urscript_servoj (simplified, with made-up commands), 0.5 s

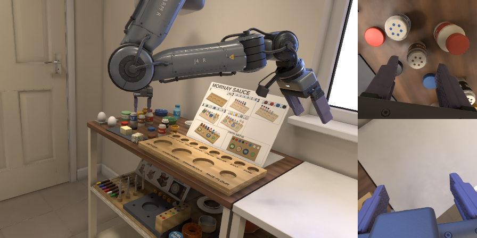R joints -31 4 0 138 2 -69 -4, 373 -263 295, 61 -4 -79, 5 -99 9, 94. L joints 19 88 -119 105 10 -17 -2, -8 506 88, 0 0 -100, 100 0 0, 56. Torso joints 648. Base. Camera -137 -888 453, 22 94 -27, 98 -20 9
right: servoj([-0.5483, 0.0691, -0.0018, 2.4103, 0.0380, -1.2046, -0.0633])
right: rq_move(0)
left: servoj([0.3316, 1.5309, -2.0722, 1.8374, 0.1779, -0.2997, -0.0300])
left: rq_move(103)
set_torso([0.648])
set_base([0.000, 0.000, 0.0000])

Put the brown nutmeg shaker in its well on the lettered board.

right: servoj([-0.5482, 0.0661, 0.0010, 2.4104, 0.0334, -1.2044, -0.0630])
left: servoj([0.3238, 1.4955, -2.0714, 1.8016, 0.1834, -0.3002, -0.0143])
